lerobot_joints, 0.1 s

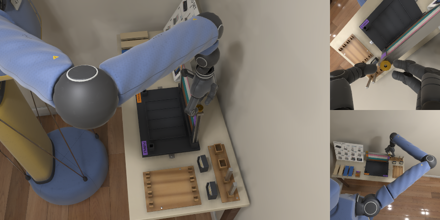R joints 112 57 -121 104 -75 8 95, 732 -454 1159, 1 0 -100, 77 64 1, 35, tips 0 -30 158, 15 28 160, -15 28 160. Torso joints 906. Base. Camera 455 -1075 2066, 13 57 -81, 97 -22 0
{"j1.pos": 112.4, "j2.pos": 57.3, "j3.pos": -120.9, "j4.pos": 104.2, "j5.pos": -75.4, "j6.pos": 8.0, "j7.pos": 94.8, "grip.pos": 23, "thumb_x.pos": 0.0, "thumb_y.pos": -29.9, "thumb_z.pos": 158.2, "index_x.pos": 15.2, "index_y.pos": 28.0, "index_z.pos": 160.4, "middle_x.pos": -15.2, "middle_y.pos": 28.1, "middle_z.pos": 160.4, "t1.pos": 906.4, "forward.pos": 0.0, "left.pos": 0.0, "turn_left.pos": 0.0}

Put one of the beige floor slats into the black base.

{"j1.pos": 114.7, "j2.pos": 57.0, "j3.pos": -122.0, "j4.pos": 104.3, "j5.pos": -75.9, "j6.pos": 9.4, "j7.pos": 94.9, "grip.pos": 26, "thumb_x.pos": 0.0, "thumb_y.pos": -32.2, "thumb_z.pos": 158.5, "index_x.pos": 15.2, "index_y.pos": 30.8, "index_z.pos": 160.3, "middle_x.pos": -15.2, "middle_y.pos": 30.5, "middle_z.pos": 160.3, "t1.pos": 906.1, "forward.pos": -0.1, "left.pos": 0.0, "turn_left.pos": 0.0}
